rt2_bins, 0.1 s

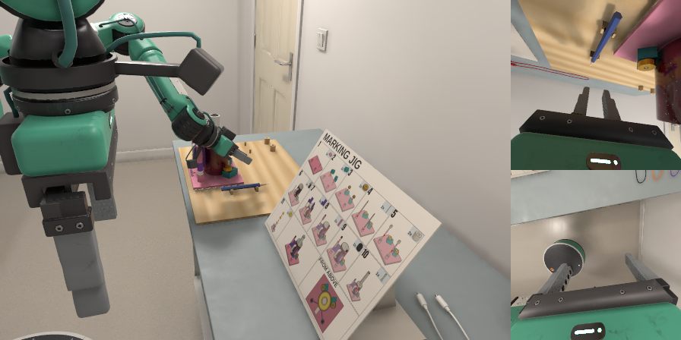R 424 -549 384, 0 0 -100, 0 -100 0, 110. L 735 152 120, 77 14 -62, -18 98 0, 25. Base. Camera 476 -822 579, 26 86 -44, 96 -28 2

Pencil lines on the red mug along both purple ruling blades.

0 128 128 128 128 128 128 0 130 128 118 130 126 122 196 128 128 128
